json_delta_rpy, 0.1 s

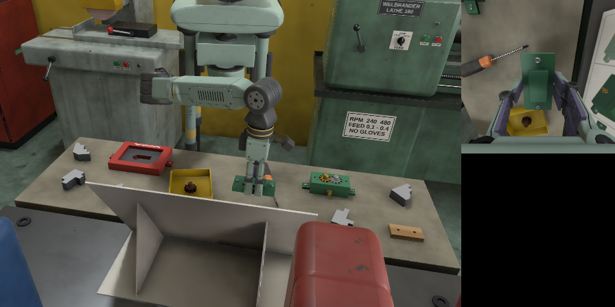R 719 88 997, 0 0 -100, 98 -19 0, 54. Base. Camera 1521 4 1594, -84 2 -54, 0 100 3

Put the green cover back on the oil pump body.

{"arm": {"position": {"x": -8.4, "y": 19.2, "z": 0.0}, "grip": 0.37}}
